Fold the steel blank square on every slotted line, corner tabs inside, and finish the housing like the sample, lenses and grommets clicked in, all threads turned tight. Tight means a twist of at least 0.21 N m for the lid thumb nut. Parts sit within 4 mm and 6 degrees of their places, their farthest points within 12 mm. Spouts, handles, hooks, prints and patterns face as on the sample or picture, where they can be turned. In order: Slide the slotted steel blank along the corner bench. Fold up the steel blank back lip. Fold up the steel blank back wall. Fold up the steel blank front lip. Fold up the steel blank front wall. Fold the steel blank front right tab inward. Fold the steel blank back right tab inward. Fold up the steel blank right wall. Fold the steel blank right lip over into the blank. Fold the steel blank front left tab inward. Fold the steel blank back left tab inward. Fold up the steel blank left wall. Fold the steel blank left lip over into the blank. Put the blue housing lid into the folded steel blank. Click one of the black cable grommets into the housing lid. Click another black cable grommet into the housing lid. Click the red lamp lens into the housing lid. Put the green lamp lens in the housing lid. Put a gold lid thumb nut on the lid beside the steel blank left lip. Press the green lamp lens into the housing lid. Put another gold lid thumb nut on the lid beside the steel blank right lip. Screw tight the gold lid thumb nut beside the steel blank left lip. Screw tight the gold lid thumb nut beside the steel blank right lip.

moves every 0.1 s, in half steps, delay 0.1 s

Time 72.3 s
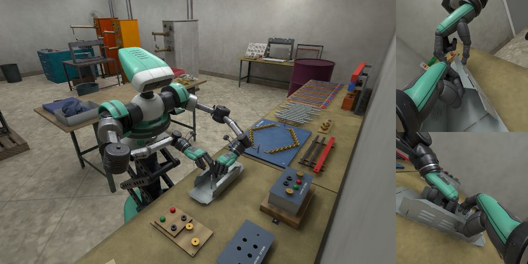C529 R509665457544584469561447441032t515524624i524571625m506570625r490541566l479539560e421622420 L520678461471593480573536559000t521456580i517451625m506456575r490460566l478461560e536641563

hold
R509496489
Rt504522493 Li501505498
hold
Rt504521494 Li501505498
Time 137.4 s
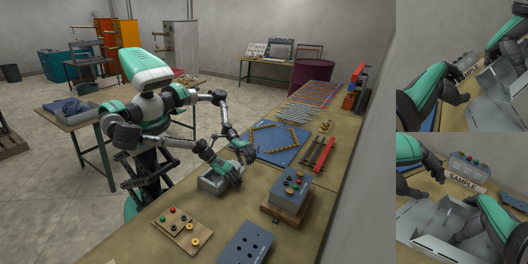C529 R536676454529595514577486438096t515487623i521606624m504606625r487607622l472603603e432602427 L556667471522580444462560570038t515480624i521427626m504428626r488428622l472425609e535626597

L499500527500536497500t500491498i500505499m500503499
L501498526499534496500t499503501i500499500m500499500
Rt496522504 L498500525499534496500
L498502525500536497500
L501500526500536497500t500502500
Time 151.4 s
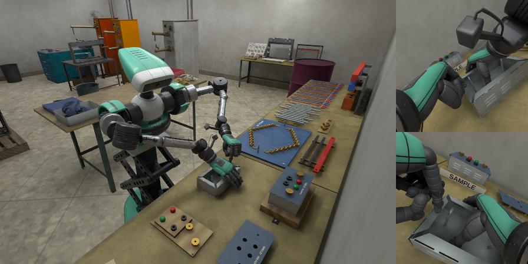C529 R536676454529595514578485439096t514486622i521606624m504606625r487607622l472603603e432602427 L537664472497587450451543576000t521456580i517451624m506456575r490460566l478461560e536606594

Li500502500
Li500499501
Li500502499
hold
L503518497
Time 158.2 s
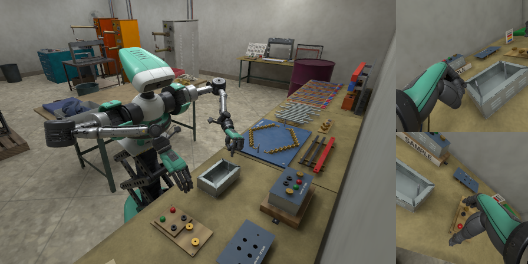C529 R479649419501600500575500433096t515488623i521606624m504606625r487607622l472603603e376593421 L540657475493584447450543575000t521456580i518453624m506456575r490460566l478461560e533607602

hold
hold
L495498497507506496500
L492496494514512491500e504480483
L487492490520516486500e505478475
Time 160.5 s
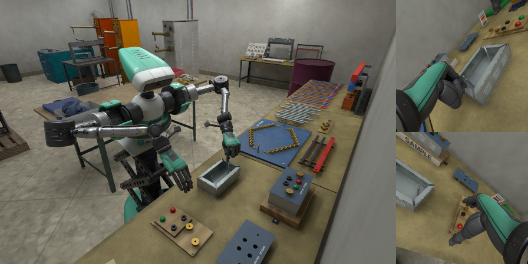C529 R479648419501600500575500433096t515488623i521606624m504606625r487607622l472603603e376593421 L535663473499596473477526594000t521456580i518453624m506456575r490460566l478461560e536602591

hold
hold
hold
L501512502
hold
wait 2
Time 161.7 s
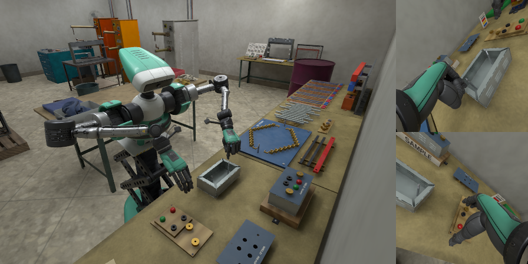C529 R479648419501600500575500433096t515488623i521606624m504606625r487607622l472603603e376593421 L535658473499596473477526594000t521456580i517452625m506456575r490460566l478461560e536600592

L517476536495516494500i500501500
L525480552494524492500
L530478558491530492500
L525480552491528492500
L518486540494520492500
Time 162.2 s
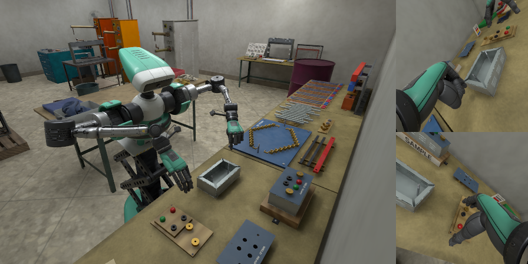C529 R479648419501600500575500433096t515488623i521606624m504606625r487607622l472603603e376593421 L540651484499595468496532595000t521456580i517452624m506456575r490460566l478461560e532604604

L509492521497512497500
hold
L500500500
hold
hold
B505507502
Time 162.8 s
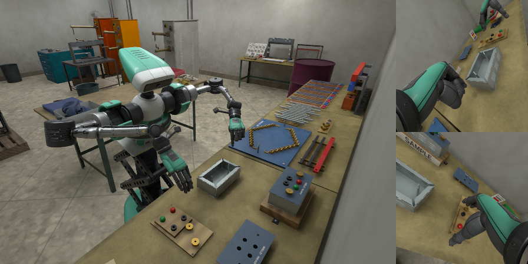C529 R479649419501600500575500433096t515488623i521606624m504606625r487607622l472603603e376593421 L542650487498594466504534594000t521456580i517452625m506456575r490460566l478461560e529608609

B514519507
B523531511
B527536512
B526534511
B519525509
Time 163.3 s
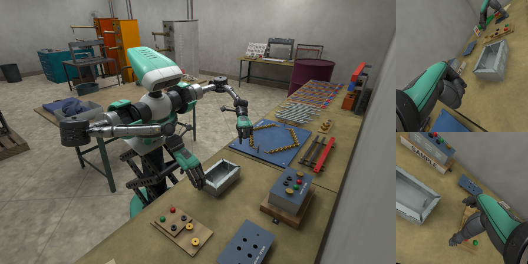C529 R496649424501600500576500435096t515488623i521606624m504606625r487607622l472603603e392593422 L556650493499594466501534594000t521456580i517452625m506456575r490460566l478461560e541608614

L490492498500500497500 B509512505
hold
L487494497
hold
hold
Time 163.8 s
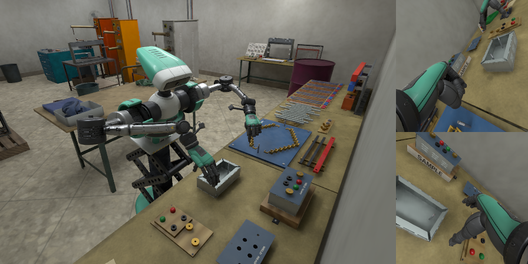C529 R505648426501600500577500437096t515488623i521606624m504606625r487607622l472603603e402593423 L565649497500594466500534594000t521456580i517452625m506456575r490460566l478461560e548608618

hold
hold
hold
hold
hold
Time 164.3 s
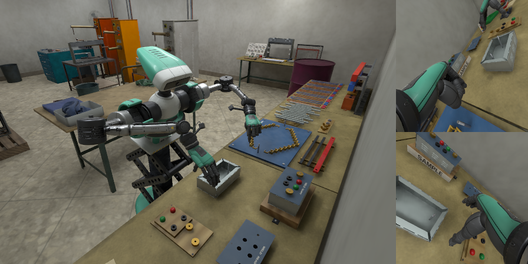C529 R506648426501600500577500437096t515488623i521606624m504606625r487607622l472603603e403593423 L565650497500594466500534594000t521456580i517452625m506456575r490460566l478461560e548608618

hold
hold
Ri498500500m500488501r500494501l500501500
Ri496500500m500457488r500469498l501483506
Ri495500500m502442464r502439475l505452500
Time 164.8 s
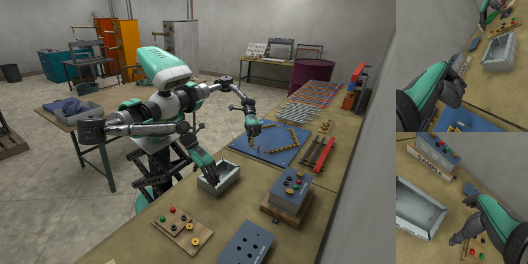C529 R506648426501600500577500437096t515488623i521606624m504603626r487606622l472604603e402593423 L565650497500594466500534594000t521456580i517452625m506456575r490460566l478461560e548608618

Ri496500500m502458455r503444449l507438474
Rm502482467r506471453l506459454
Rr502495473l504487461
Rm500498493r500500493l500500482
Rm500500496r499500495l500501494
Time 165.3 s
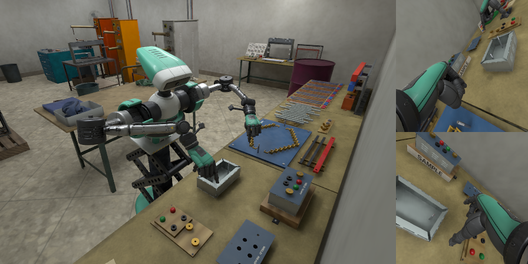C529 R506648426501600500577500437072t515488623i515606624m506543579r491540571l478538566e402593423 L565650497500594466500534594000t521456580i517452625m506456575r490460566l478461560e548608618

R504500489t500504501i500490502 L488500495
R513502466502500499500t500510502 L463500484500502500500
R523506440503500497500t500508501i500492501 L436500473500504500500
R533508418505500496500t500505500i500496500 L414500462500504500500
R536508405503500495500t500503500e525504495 L413500461500504500500
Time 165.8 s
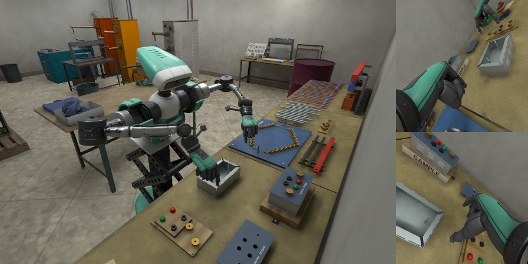C529 R508649420501600502577500437058t515496625i515596626m506543575r490540566l478539560e404594423 L558650494500594466501534594000t521456580i517452625m506456575r490460566l478461560e548607617

R537508401503500495500t500503500i500496500m500500499e530500496 L425502466500504500500
R540508401503500495500t500515501i500484501m500500497r500501498l501500498 L448500478
R540508401503500495500t500501500i500498500m501500500r500501500l501500500 L474500491
R540508401503502495500i500505499m500500501
R540508401503502495500t500494499i500509499r500500501
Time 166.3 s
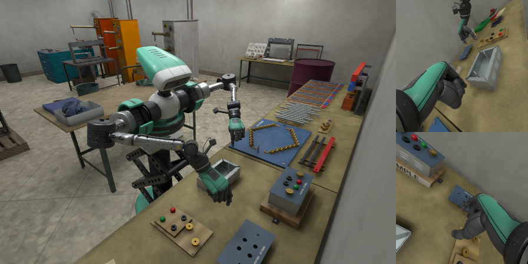C529 R518652394505600506578500437043t515506625i515584626m506543573r490540565l479539559e413595421 L542650487499594466503534594000t521456580i517452625m506456575r490460566l478461560e551603610

R540508401503500495500
R539508400e573524504
R535518408502500496500e583530506
R531540425502502496500
R522558448502502496500
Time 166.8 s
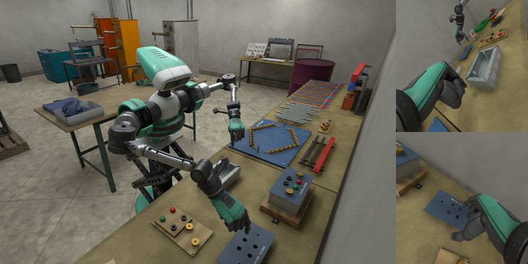C529 R528655369508599509577500437053t515500624i515593625m506543574r490540566l479539560e431602421 L542650487499594466503534594000t521456580i517452625m506456575r490460566l478461560e551603610

R509562474
R502548493
R500524500
hold
hold
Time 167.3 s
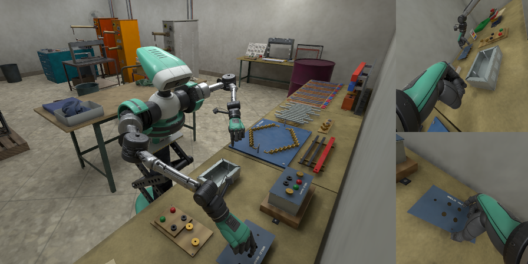C529 R531667362510599510577499436053t515500624i515593625m506543574r490540566l479539560e440610422 L542650487499594466503534594000t521456580i517452625m506456575r490460566l478461560e551603610

hold
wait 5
R501498502
hold
hold
hold
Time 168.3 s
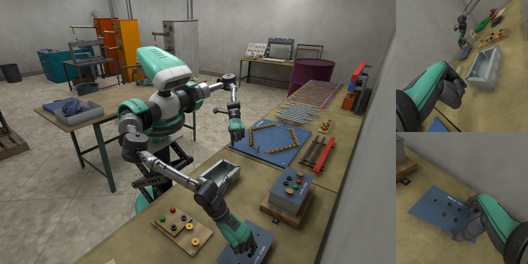C529 R531667362510599510577499436053t515500624i515593625m506543574r490540566l479539560e440610422 L542650487499594466503534594000t521456580i517452625m506456575r490460566l478461560e551603610

R498512504
R495526507
R495532507
R498528507 L500498500
R498526507
R499522506t500503500i500497500
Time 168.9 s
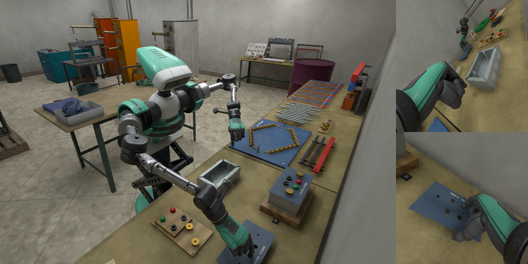C529 R530673363510599510577499436053t515500624i515593625m506543574r490540566l479539560e438612422 L542650487499594466503534594000t521456580i517452625m506456575r490460566l478461560e551603610

R500516503502500496500t500509500i500491500
R503508500505500491500t500512500i500487500
R503504497508502485500t500512500i500500501
R503504495510502481500t500502500i500498500
R503506495512502480500t501508500i501488500m500500497r500500498l500500498
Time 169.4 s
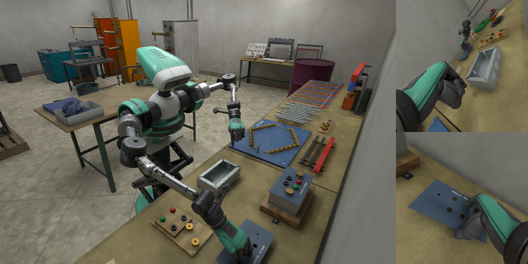C529 R531676364516598513576496435041t515509624i515586626m506543574r490540566l479539560e437615421 L542650487499594466503534594000t521456580i517452625m506456575r490460566l478461560e551603610

R505504496510502481500t501513499i502478498r500500497e493516498
R503504497507502486500t501517499i502479498m500500497r500500497l501500497
R502506499505500491500t501522497i501480497m500500497r500500497
Rm500500497r500500497l501500498
R503502500502500499500m500500497r500500497l500500498
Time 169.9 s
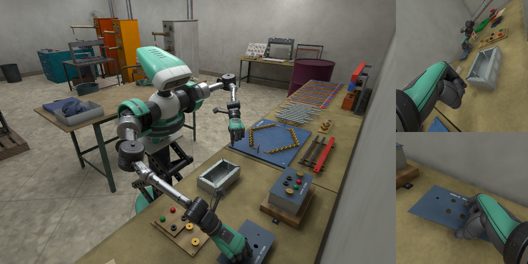C529 R532677363530593520574490434036t515510624i516579625m506544570r490540563l479539557e435619421 L542650488499594466503534594000t521456580i517452625m506456575r490460566l478461560e551603610

R503488500t502521498m501500497r500500497l500500498
R498472504
R478454518m500500497r500501497l500501498
R454446536
R436440551m500500497l500501498
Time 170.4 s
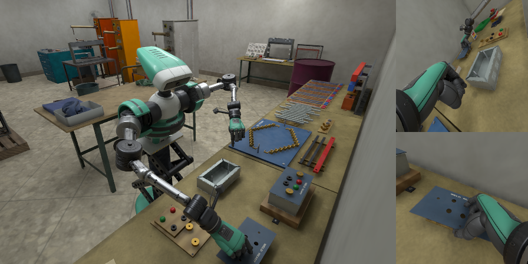C529 R531672365530593521575491434034t515513624i515580625m507544566r490540559l479540554e430616420 L542650487499594466503534594000t521456580i517452625m506456575r490460566l478461560e551603610

R431438560e395452499
R438444572504500502500m500501499r500501499l500501499
R451454585505500503500
R471470597505500506500
R486484605506500508500r499501499
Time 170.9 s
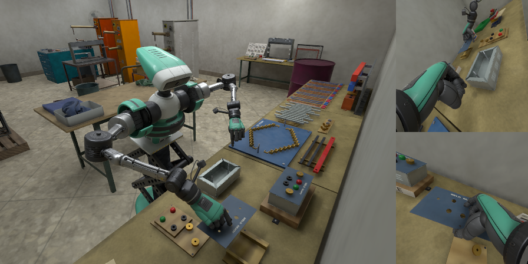C529 R516658382530593521574491433034t515513624i515580625m506544563r490542557l478541552e405607420 L542650487499594466503534594000t521456580i517452625m506456575r490460566l478461560e551603610

R499494611506502508500
R504498611506502508500
R506498610506500508500e503486500
R506498610506500508500e508484501
R504498611506502508500e514482501
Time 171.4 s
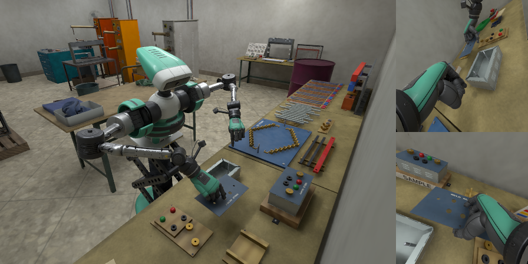C529 R515656410525593526573499432035t515513624i515580625m506545563r490542556l478542551e400604421 L542650487499594466503534594000t521456580i517452625m506456575r490460566l478461560e551603610

R503500610508502509500e524486498
R504498608506502508500e530482498
R506498607506500508500e534480497
R505498606508500506500e545476501
R504502596508502506500 Le499492498
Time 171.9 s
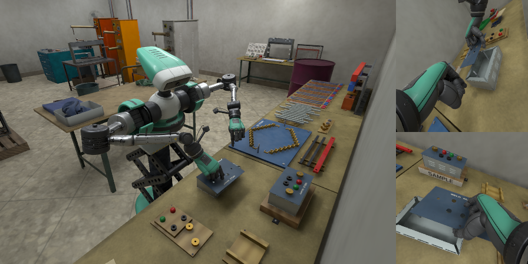C529 R516656439519593530572508431034t515513624i515580625m506545563r490542556l478542551e406600421 L542650487499594466503534594000t521456580i517452625m506456575r490460566l478461560e551603610

R503516566
R501524536501500502500
R499522514
hold
hold
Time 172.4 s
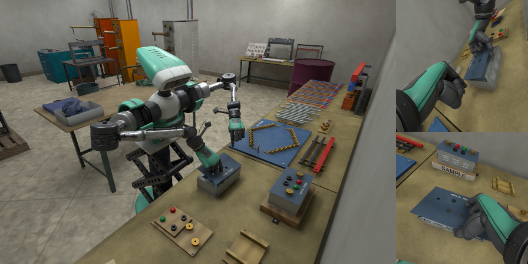C529 R517660454516593533571513431034t515513624i515580625m506545563r490542556l478542551e414597421 L542650487499594466503534594000t521456580i517452625m506456575r490460566l478461560e551602610

hold
hold
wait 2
R496500498503498495500
R490504498507498489500
R492506499
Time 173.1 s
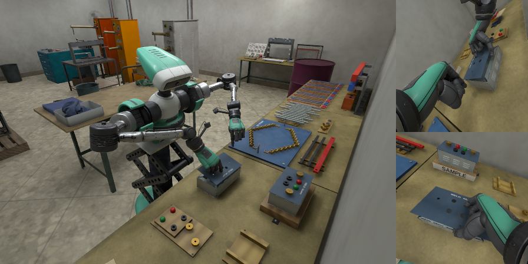C529 R517661454518592535572512431034t515513624i515580625m506545563r490542556l478542551e413598421 L542650488499594466503534594000t521456580i517452625m506456575r490460566l478461560e551602610

R496506501t500519498r500501500
R500506500
R500508500
R500508500
R498508501
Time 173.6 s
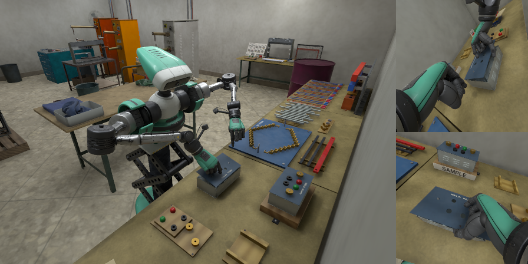C529 R516663454520591536572511432034t514513624i515580625m506545563r490543556l478542551e411600420 L542650488499594466503534594000t521456580i517452625m506456575r490460566l478461560e551602610

hold
hold
hold
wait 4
R502500499498498504500t501509499i501490499
R502502499496496508500t501500500i500499500
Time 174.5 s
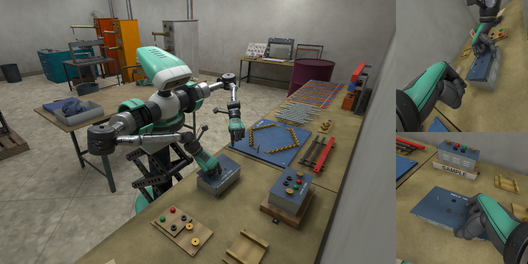C529 R516664454520591536572512432034t514513624i515580625m506545563r490543556l478542551e411601420 L542650487499594466503534594000t521456580i517452625m506456575r490460566l478461560e551602610

R502502499495494509500t500499500i500501500
R503504500493492511500t500499500i500501500
R503504497493492511500t500499500i500502500
R503502497495494509500t500501500i500499500
R500502500494498505500t500496500i500506500m500500502r500499501l500499501
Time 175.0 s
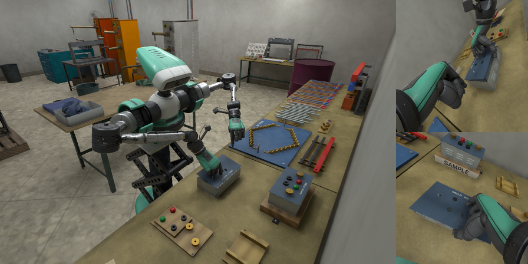C529 R516665453509594532575515436039t515509624i515582625m506545563r490543556l478542551e415599420 L542650488499594466503534594000t521456580i517452625m506456575r490460566l478461560e551602610

R497502503490500503500t500489500i500513500m500499506r500500503l500498504
R497502505487498503500t500488500i500515500m500498507r500500504l500499503
R497502505484498503500t500494500i500512499m500499507r500499503l501498503
R498502504486500502500t501500500i501507499m500500505r500497504l501498503
R498500504488500502500t501501500i501505499r500498504l501499503
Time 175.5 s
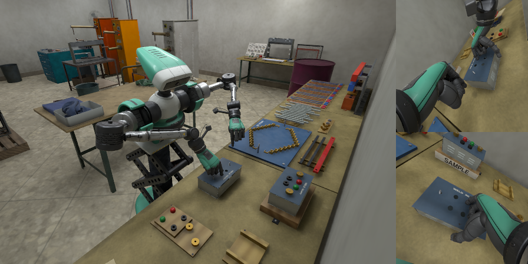C529 R515666454506597522575510435057t515498624i515597625m506543572r490542561l478539555e419597421 L542650488499594466503534594000t521456580i517452625m506456575r490460566l478461560e551602610

R498494501493500501500i501503500r500498503
R499486498496500501500i500501500r500500502l501500502e501484504
R500484497496500501500i500498500m500500501r500500502
R500482497494500499500i499495501l500501501
R500482497i499496501l500501501
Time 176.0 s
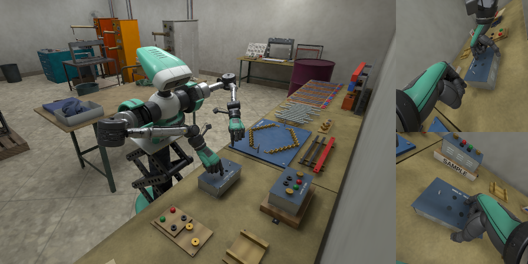C529 R515663453505599516575507434057t516499624i516598625m506543574r490540565l479538559e421594422 L542650487499594466503534594000t521456580i517452625m506456575r490460566l478461560e551602610

R500478497497500500500i500497500
R500460497i500498500
R496442493497500500500
R482444466496500501500
R465462436494500502500e438506500
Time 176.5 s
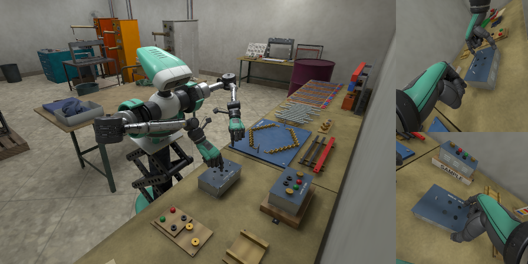C529 R515653452505599513575505434055t516499624i515594625m506543574r490540566l479539560e419591422 L542650488499594466503534594000t521456580i517452625m506456575r490460566l478461560e551602610

R452484415493502504500e423518499
R447498406493500504500e419532500
R445504403491500505500e424538503
R445504403491500505500
R446506404490500503500
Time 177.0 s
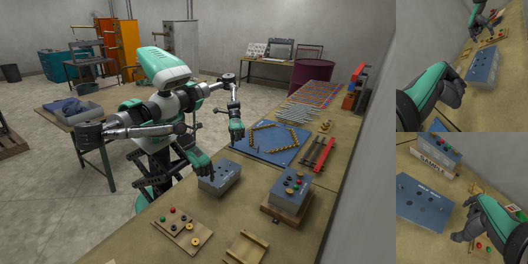C529 R501651428502600507575503434055t516499624i515594625m506543574r490540566l479539560e400597423 L542650487499594466503534594000t521456580i517452625m506456575r490460566l478461560e551602610

R449506407490500503500
R459504422493502504500
R468502443494502502500
R482502469
hold
